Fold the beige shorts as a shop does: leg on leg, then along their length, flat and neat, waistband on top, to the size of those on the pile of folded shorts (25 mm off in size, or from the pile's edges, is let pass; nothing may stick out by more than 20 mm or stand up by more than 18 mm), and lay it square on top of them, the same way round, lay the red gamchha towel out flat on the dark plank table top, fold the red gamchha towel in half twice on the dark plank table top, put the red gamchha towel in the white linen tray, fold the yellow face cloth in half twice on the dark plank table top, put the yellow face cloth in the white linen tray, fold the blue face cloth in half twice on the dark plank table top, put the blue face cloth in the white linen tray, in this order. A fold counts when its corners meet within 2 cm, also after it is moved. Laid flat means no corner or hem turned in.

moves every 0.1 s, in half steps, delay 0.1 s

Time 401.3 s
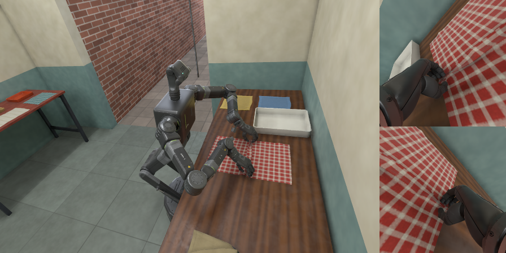C535 R549742459498600492595500468014t517542618i521568624m504575624r487578622l473580610e480693407 L572742527505600508406502533014t517459619i521432624m504426624r488423622l473423610e551685611

Rt498478505i500509502m500505501 L491506505t498521505i500491502m500495501r500497500l500495500
R492506501t498476504i500512502m500507501r500504500l500505499 L491506505t499522504i500489502m500493501r500494500l500493500
R492506501t499486502i500509502m500502501r500501500l500501499 L493506504t500513502m500498501r500498500l500498500
R492506501t500490501i501508501 L495508504t500510501i501493501
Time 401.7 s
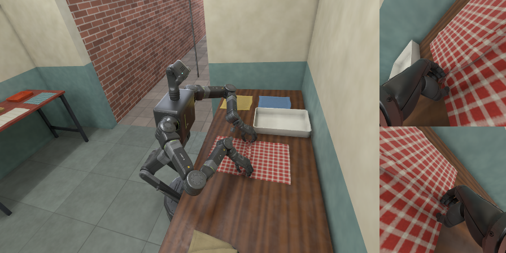C535 R548742460498600492595499468035t515524623i521571624m504577625r487578622l473579610e480693406 L571742528505600508406502533035t515475623i521428625m504423625r488423622l473421609e551685611

R494508500t501495501i501505501m500497500r500497500l500497500 L495508504i501497501m500503500r500503500l500503500
R494508500 L493508504l500502500
R492508502t501500501i500501501m500499500r500496500l500496500 L493508504t500500501i500501500m500501500r500505500l500504500
R492508502t501510499i500495500m500498500r500495500l500495500 L493508504t501490499i500505499m500502499r500505500l500505500
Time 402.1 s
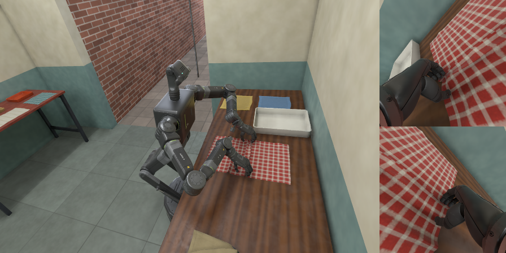C535 R547742460498600492595499468043t515517624i521576625m504576625r487576622l473578609e480693406 L570742528505600508405502533043t515483624i521423626m504425625r488424622l473422609e551685611

R492508502t502522495i500488498m500495499r500495500 L492508502t502479496i500512498m500504499
R492508501t503533489i500480495m500491497r500496500l500496500 L493508504t503468490i500517496m500508498r500502500l500503500
R492508501t503529489i500481495m500490497r500496500l500496500 L492508502t503470489i499518496m500509498r500503500l500503500
Rt501514495i500489497m500492498r500495500l500494500 L493506504t502483493m500508498r500505500l500505500
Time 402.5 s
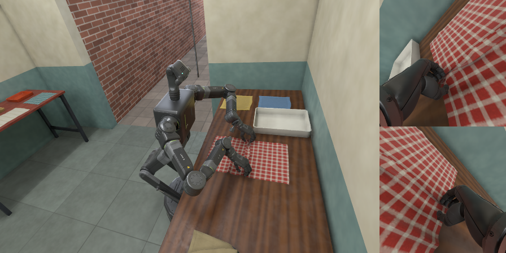C535 R546742460498600492595500468014t517539620i521565623m504570624r487570622l473573609e479694406 L569742528505600508405502533016t516462620i521433624m504429624r488429622l472427609e551686612

R492504502t500501501i500496500m500496500r500494500l500495500 L492504502t500494499i500508499m500506500r500506500l500506500
R490506503t499496503i500497501m500498501r500495500l500495500 L491506505t500498501i500506500m500502501r500505500l500505500
Rt499494504i500498501m500499501r500496500l500496500 Lt499503502i500504500r500505500l500504500
Rt499493503i500499501r500497500l500496500 Lt499504503m500501501r500505500l500504500
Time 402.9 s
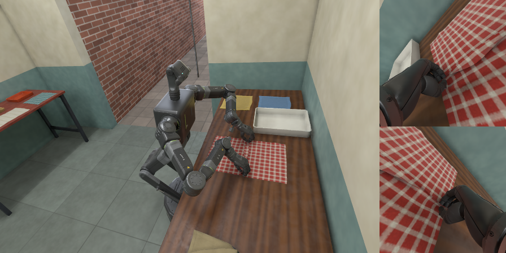C535 R545742461498600492595499467003t517544619i521561623m504564623r487564622l473566609e479694406 L568742529505600508405502533002t517454619i520438624m504437624r488435622l472434609e550686612

Rt499494502m500500501r500497500l500497500 Lt499506502i500502500l500504500
Rt499495502i500501501r500497500 Lt499506502i500500501m500500501
Rt499488503i500509502m500504501r500507500l500508500 Lt499505502r500502500l500502500
Rt500489502i500510502 Lt500505502
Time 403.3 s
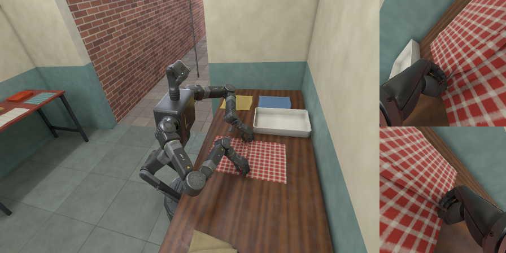C535 R545742461498600492595499467010t515537622i521560624m504563624r487560622l472562609e479694406 L568742529505600508406502533007t516461622i520439624m504438625r488440622l472438609e550686612

Rt500488502i500511502 Li501499501
Rt500489502i500510502 Ll500501500
Rt500491501i500509501 Lt500503501
Rt501492501i501508501
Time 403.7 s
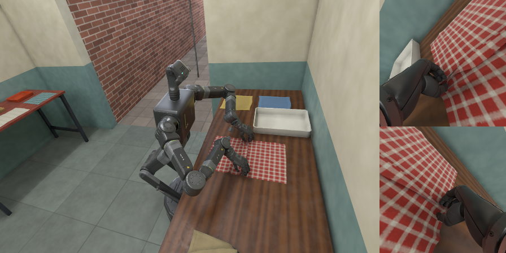C535 R545742461498600492595499468023t514528624i521566625m504567625r487568622l472570609e479694406 L568742529505600508405502533011t516464623i521439625m504437625r488442622l472440609e550686612

Rt501493501i501507501 Lr500501500
hold
hold
R496508499i501504502 L494508502t500503501r500499500l500499500
Rt502496501 Li500500501m500502500r500496500l500496500
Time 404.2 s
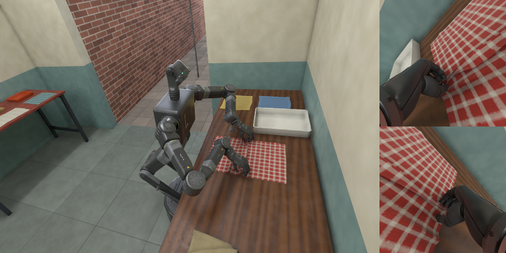C535 R545742461498600492595500468029t514524624i521570625m504567625r487568622l472570609e479694406 L568742529505600508405502533011t515464623i521439625m504437625r488443622l472440609e550686612

R496508499i500502501 L494508502t500499500m500501500r500500499l501500500
R494508500498500501500t501500500 L494508502500500500500t500493498i500503499m500502499l500502500
Rt501501500i500501500 L492508502t501485495i500508497m500503498r500503500l500503500
R494506500t501501500 Lt502481493i500510496m500505498
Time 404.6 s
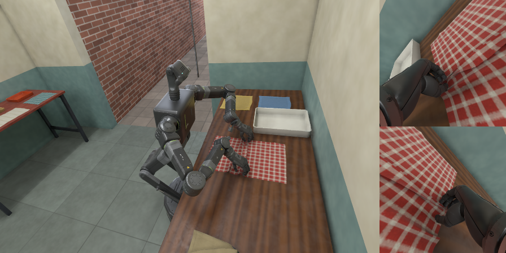C535 R544741461498600491595499468032t515522625i521571626m504567625r487568622l472570609e479694406 L568742529506600507405503532007t515461623i521440625m504439624r488442621l472440609e550686612

R494506500501500502500t500502500i500499500 L494506502t503477489i499513495m500507498
Ri500498500 L494506502t503477488i499514495
R494506500t500502500i500497500 Lt503477488i499515495m500506498l500501500
Ri500496499 L493506504t503476487i500516494m501507497r500501500
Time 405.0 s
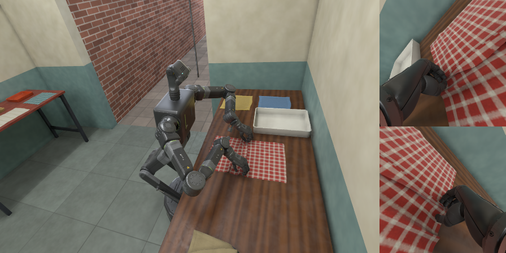C535 R544741461498600492595499468031t515524625i521571626m504567625r487568622l472570609e479694406 L567742529506600507405503532000t516456621i521441624m504442624r488443622l472441609e550686612

R494506500i500496499 L493508504i500517494l500502500
R494506500t500502499 Lr500502500
L494508502t503476487m500507497
R496506499i500498500
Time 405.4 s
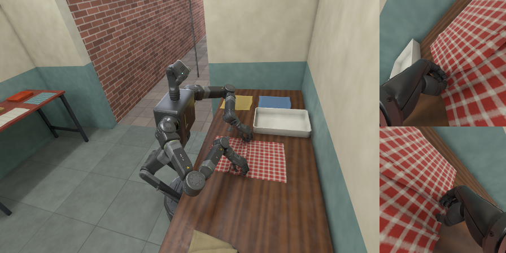C535 R543741461498600492595499468026t516526624i521568625m504567625r487568622l472570609e478694406 L567742529506600507405503532000t517456621i522441625m505442624r488445622l472443609e550686613

Li498517493m500508497l500501500
Rt499500500
hold
Rt499500501i500499500 Lt503475486
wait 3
Rt499498500
Ri500500499
hold
Rt499497500
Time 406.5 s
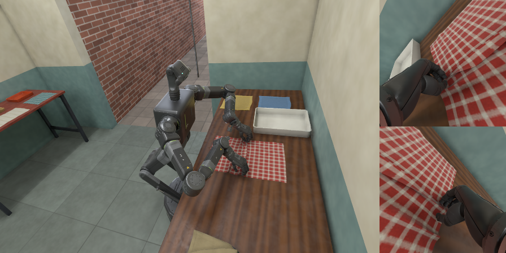C535 R543742461498600492595499468025t515527624i521567625m504567625r487568622l472570609e478694406 L567742529506600507405503532000t517455621i522441625m504443624r488445622l472444609e550686613

hold
Ri500501501
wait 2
Rt500497501
hold
R497506499
Ri500502500
hold
Ri500502501
Ri500502501
Rt501497501
hold
R497504499
hold
R498506501
hold
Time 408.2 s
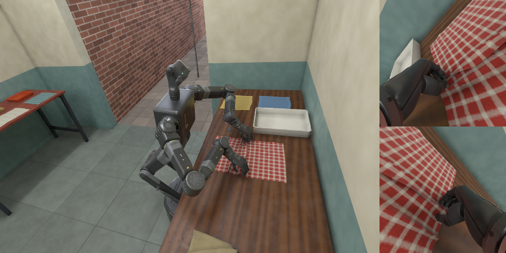C535 R543741461498600492595499468027t515526625i521568626m504567625r487568622l472570609e478694406 L567742529506600507405503532000t517455621i522441625m504443624r488445622l472444609e550686612

hold
R496506499500500500500i500502500
hold
R498504501
R498504501
R498506501t501497500
Ri500499500
Rt501498500
hold
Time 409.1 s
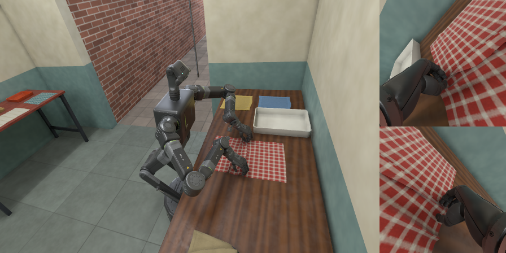C535 R543741461498600492595499467028t515525624i521568626m504567625r487568622l472570609e478694406 L567742529506600507405503532000t517456621i522441625m504443624r488445622l472444609e550686613

hold
hold
hold
Ri500499499
hold
Ri500499500
Rt502499500
hold
hold
hold
Rt502499501
Ri500501500
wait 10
R498504501
hold
hold
hold
hold
hold
R498506501
hold
hold
R498504501
hold
hold
hold
R498506501
hold
hold
R498504501
hold
hold
Rt502499500
hold
R498506501
hold
hold
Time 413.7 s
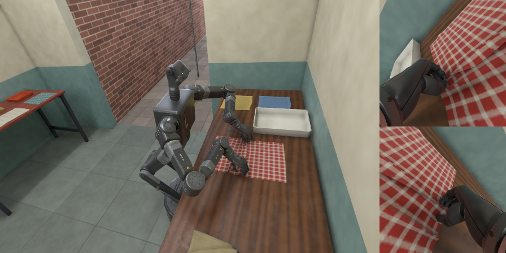C535 R543742461498600492595499468027t515526624i521568625m504567625r487568622l472570609e478694406 L567742529506600507405503532000t517455621i522441625m504443624r488445622l472444609e550686613

R498504501
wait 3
R498506501
hold
Ri500499501
R498504501
hold
hold
Ri501501500
hold
hold
Rt500500501
R498506501
hold
R497506499
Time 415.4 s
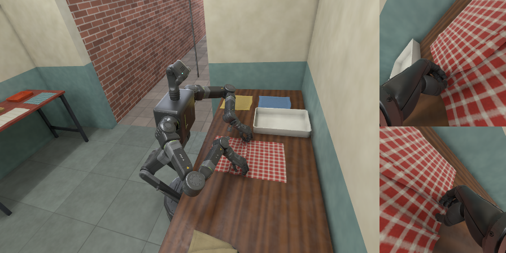C535 R543741461498600492595499467026t516526625i522567626m504567625r487568622l472570609e478694406 L567742529506600507405503532000t517455621i522441625m504443624r488445622l472444609e550686613

Rt499500500i500501499
Ri499501499
R497504499
hold
Rt499499499i500499500
hold
R497506499
Rt499499500
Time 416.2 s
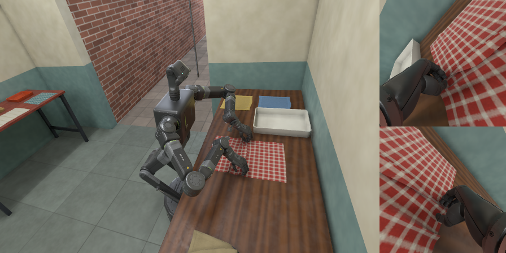C535 R543742461498600492595499467026t515526624i521567625m504567625r487568622l472570609e478694406 L567742529506600507405503532000t517456621i522441625m504443624r488445622l472444609e550686613

hold
Rt499499501i500500501
hold
hold
hold
hold
Rt499498500
Ri501501500
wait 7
R498504501
Ri500502500
R498506501
hold
hold
Ri499501500
hold
Ri500501501
Rt500499501
hold
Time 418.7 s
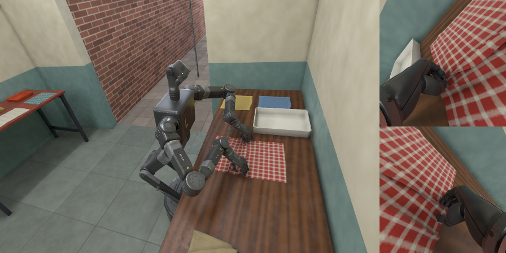C535 R543741462498600492595499467027t514526624i521568625m504567625r487568622l472570609e478694406 L567742529506600507405503532000t517455621i522441625m504443624r488445622l472444609e550686613

hold
R497504499i500501500
hold
hold
R497506499
hold
Rt501498500
hold
Ri501500500
hold
hold
hold
R498504501
hold
R498506501
Ri499500500
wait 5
R497504499
hold
Rt501499500
R498506501i501500500
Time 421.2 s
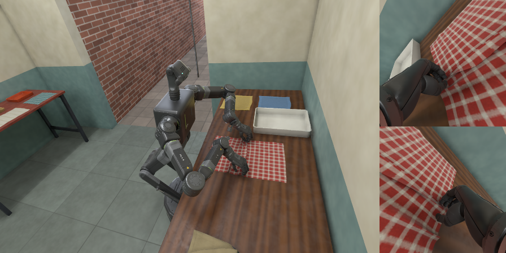C535 R543741461498600492595499467027t515526624i521567625m504567625r487568622l472570609e478694406 L567742529506600507405503532000t517455621i522441625m504443624r488445622l472444609e550686613

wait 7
Ri500501500
hold
hold
hold
R498504501
Rt501500501i499501501
hold
R497506499
R497506499
hold
Rt501499500i501500500
hold
R498504501
R498504501
R498506501
hold
Rt501500499
hold
Ri500501499
hold
Rt499500501
hold
